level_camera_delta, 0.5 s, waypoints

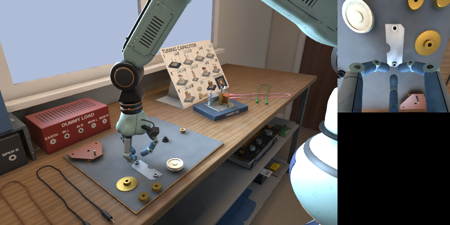R -105 398 583, 1 100 0, -97 1 -26, 21, tips 0 -19 133, 16 9 133, -16 9 133. Base. Camera 1234, -1 40 91, 100 3 0

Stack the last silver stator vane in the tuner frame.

R499527500500500500501t500500500i500500500m500500500 B500500500
